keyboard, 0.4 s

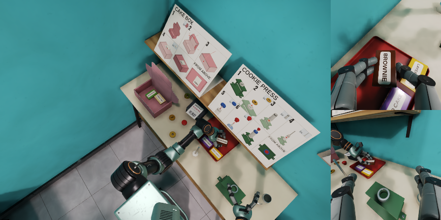R 427 1206 97, 28 34 90, 95 0 -30, 126, tips 0 -75 146, 12 74 147, -12 74 147. L 386 1353 412, 63 77 -15, -31 7 -95, 41, tips 0 29 145, 12 -27 146, -12 -31 146. Base. Camera 2238, 2 91 42, 100 -2 0

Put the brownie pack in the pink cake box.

L> a84 r13 w39 q10 x15
